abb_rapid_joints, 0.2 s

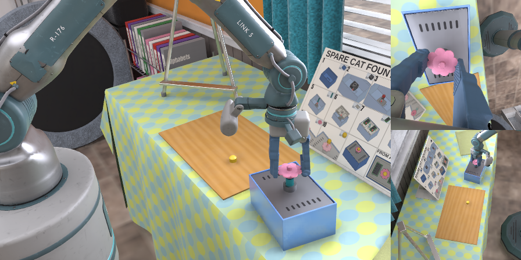R joints 21 45 98 1 41 -76, 547 -199 144, -7 4 -100, -81 58 8, 53. Torso joints 247. Camera 42 -838 726, 38 79 -49, 86 -49 -13
MoveAbsJ [21.3,45.1,98.2,0.8,41.4,-76.0], vmax, fine, tool0;
g_MoveTo 52.6;
Set_torso [247.1];

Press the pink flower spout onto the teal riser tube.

MoveAbsJ [21.6,45.5,98.1,1.5,40.9,-76.9], vmax, fine, tool0;
g_MoveTo 42.9;
